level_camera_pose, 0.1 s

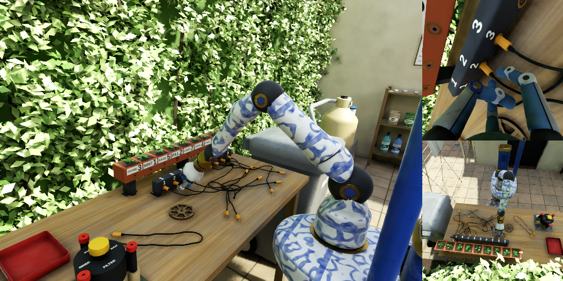R -108 558 1034, -53 75 39, 61 66 -45, 26, tips 0 29 102, 15 8 147, -15 8 147. Base. Camera 602, 1 32 95, 100 -4 0
R473640509447575539561566455026t500500500i500500500m500500500 B500500500

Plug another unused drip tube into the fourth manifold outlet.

R474638508447575539561566456024i499500500m501500500
